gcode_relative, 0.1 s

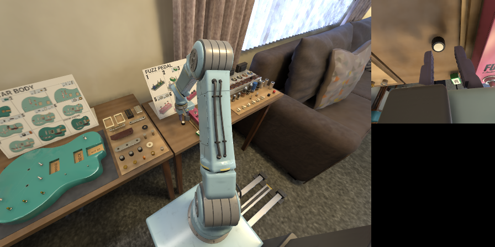R 526 -159 848, -1 1 -100, 0 -100 -1, 32. Camera 7 142 1447, 58 -37 -73, -54 -84 0

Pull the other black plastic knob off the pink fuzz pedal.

G91 G1 X6.1 Y-13.7 Z13.7
